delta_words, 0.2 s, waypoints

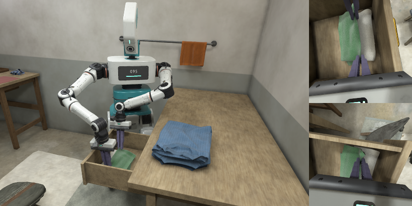R -232 734 863, 10 99 4, -97 9 24, 8. L -191 732 1033, 2 95 -31, -97 9 24, 8. Base. Camera 1432, 1 38 93, 100 -3 0

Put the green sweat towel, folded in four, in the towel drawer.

R left 5 down 1 away 1 tipleft 2 close 4 L left 4 down 2 away 2 tipleft 2 close 3 B500500500
